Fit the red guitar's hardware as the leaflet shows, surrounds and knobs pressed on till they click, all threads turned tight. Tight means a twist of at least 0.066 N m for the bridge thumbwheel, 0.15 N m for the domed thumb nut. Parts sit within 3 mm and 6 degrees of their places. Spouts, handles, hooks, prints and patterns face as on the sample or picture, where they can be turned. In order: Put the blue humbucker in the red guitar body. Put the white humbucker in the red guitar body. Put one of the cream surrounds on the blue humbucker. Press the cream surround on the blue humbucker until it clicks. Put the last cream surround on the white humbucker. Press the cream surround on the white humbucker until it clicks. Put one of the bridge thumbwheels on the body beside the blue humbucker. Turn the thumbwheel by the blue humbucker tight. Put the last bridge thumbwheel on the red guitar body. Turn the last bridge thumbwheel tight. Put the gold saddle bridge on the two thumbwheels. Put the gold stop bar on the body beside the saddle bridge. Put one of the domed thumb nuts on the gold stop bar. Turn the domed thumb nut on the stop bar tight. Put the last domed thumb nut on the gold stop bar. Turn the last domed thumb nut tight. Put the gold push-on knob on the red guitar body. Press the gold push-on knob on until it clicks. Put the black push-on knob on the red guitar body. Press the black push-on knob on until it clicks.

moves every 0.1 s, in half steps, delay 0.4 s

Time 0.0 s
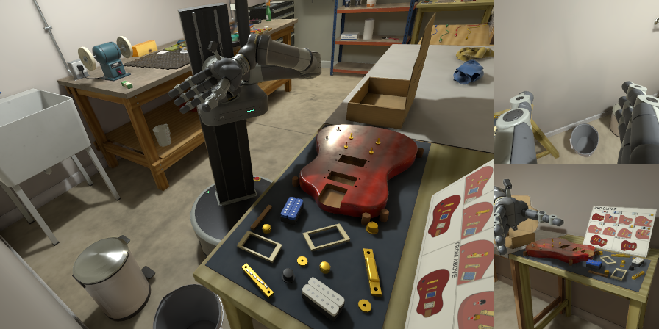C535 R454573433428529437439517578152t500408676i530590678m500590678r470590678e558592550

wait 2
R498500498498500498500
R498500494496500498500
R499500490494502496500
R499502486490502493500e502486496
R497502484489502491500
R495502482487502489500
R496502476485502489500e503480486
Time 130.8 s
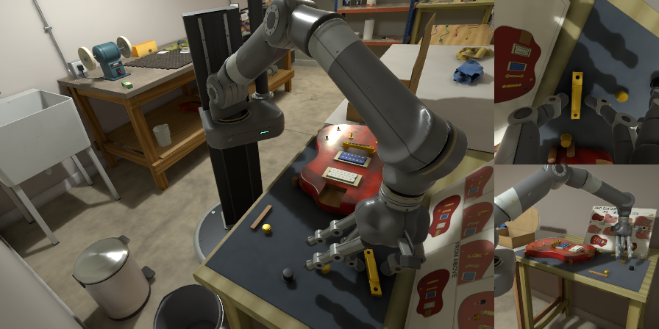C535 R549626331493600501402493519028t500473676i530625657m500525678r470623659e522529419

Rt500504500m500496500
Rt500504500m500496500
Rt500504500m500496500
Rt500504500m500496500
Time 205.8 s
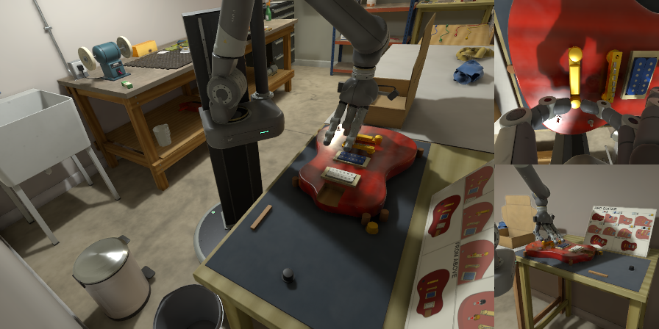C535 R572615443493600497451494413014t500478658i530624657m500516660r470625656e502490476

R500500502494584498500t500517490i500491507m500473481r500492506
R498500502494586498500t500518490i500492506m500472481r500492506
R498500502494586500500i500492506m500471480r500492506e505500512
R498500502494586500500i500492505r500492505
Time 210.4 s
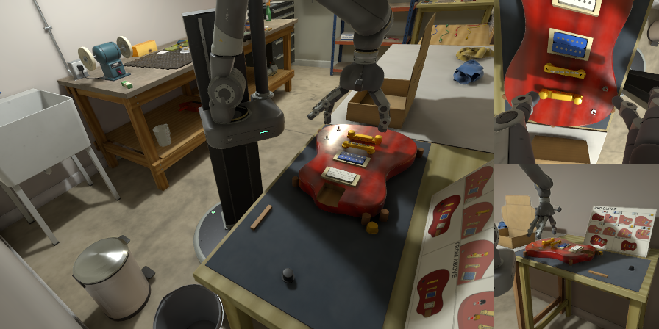C535 R570603433498600496410500545130t500421676i530625657m500575678r470625657e494488478

R484500419491494488500t500508499m500488500
R484500419490494490500t500509499m500488500
R484500419490494492500t500509500m500488500
R484500417490494494500t500510500m500488500
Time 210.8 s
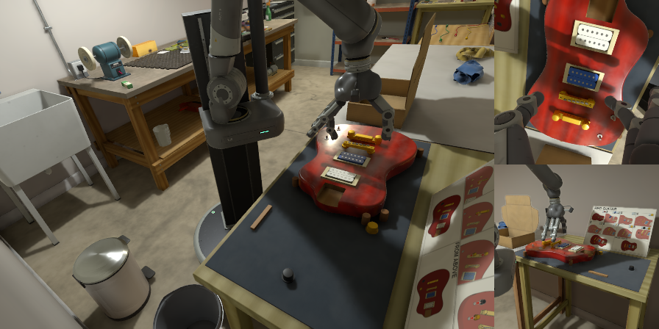C535 R566603412513598487409517539103t500430676i530624657m500557678r470625657e491487476

R486500419492496496500t500510500m500488500
R486500419492496496500t500510500m500488500
R486500419492494498500t500510500m500489500
R486502419494494502500t500512500m500495500e535516472
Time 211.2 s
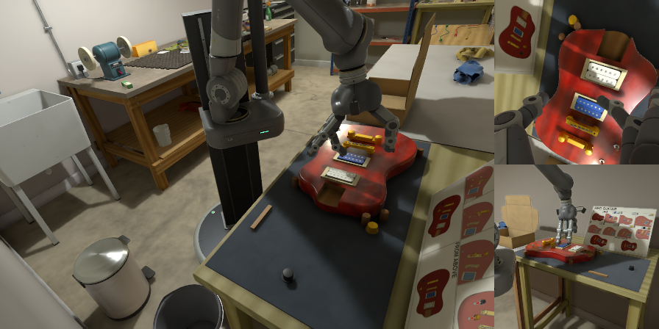C535 R563603396519597482409524534082t500439676i530624657m500545678r470625657e493488472

R486506419494496504500t500512500m500496500
R488514421494496504500t500512500
R487532431494496504500t500512500
R490548449496496506500t500501500m500497500
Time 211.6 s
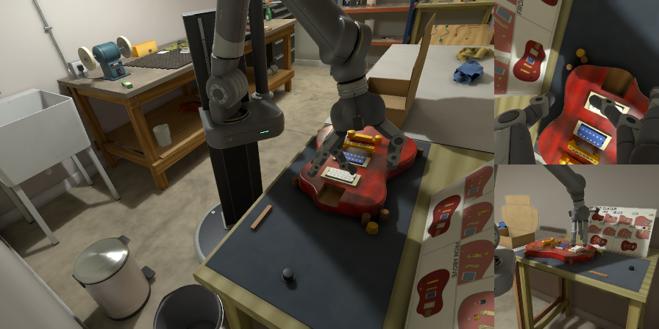C535 R559603375521595478408527528054t500452676i530624657m500530678r470625657e500491465

R497552474496496506500t500506499i500496503m500488497r500496504
R500546494496498504500t500505500i500500499m500501500r500499500
R498526502t500505500i500501499m500504501r500501499
R500508502t500504500i500503498r500502498
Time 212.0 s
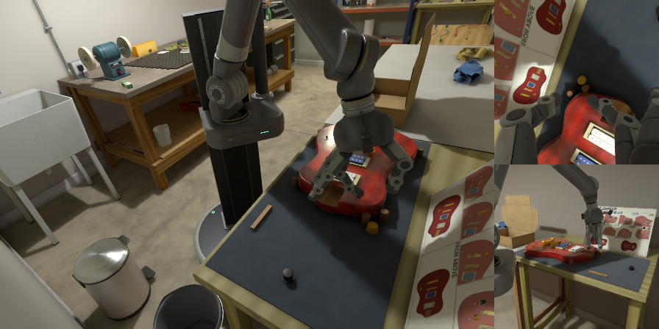C535 R557610360518595476406524524040t500464676i530624657m500528678r470625657e508497456

Rt500502500
hold
hold
hold
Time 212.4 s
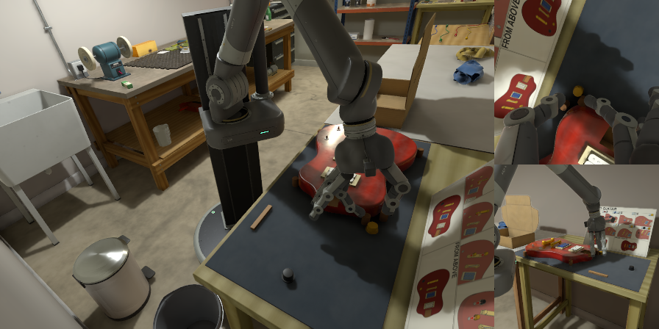C535 R557616359517595474405523522035t500468676i530624657m500527678r470624657e511498454

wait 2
R502514494514500509500
R506530490527500517500
R509538486531500521500
R507536488529500519500
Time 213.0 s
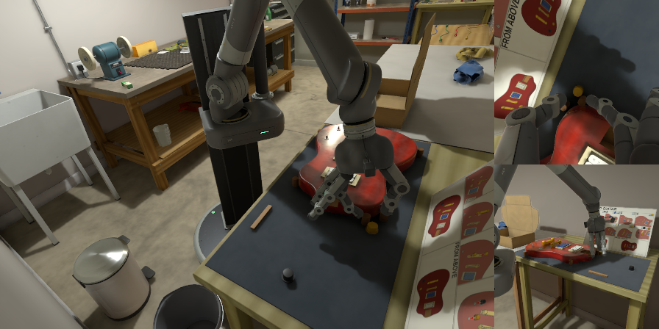C535 R557617360516596476405522523035t500470676i530625657m500528678r470624657e511498454

R504526492519500513500
R504520494510500506500
R502508498504500502500
R500502500
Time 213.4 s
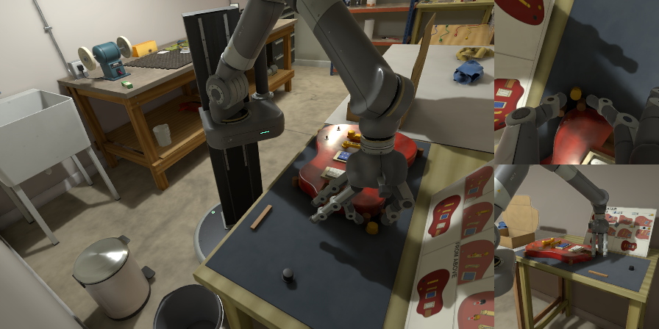C535 R558625357502600497403502526035t500470676i530625657m500528678r470624657e522510442

hold
hold
Rt500504500m500495500
Rt500505500
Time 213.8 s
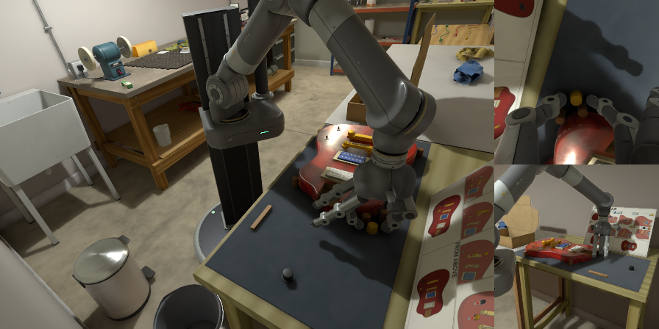C535 R558626357500600500403499526035t500470676i530625657m500528678r470624657e525514439

Rm500494500
Rt500505500m500494500
Rt500505500m500494500
Rm500494500
Rt500505500m500494500
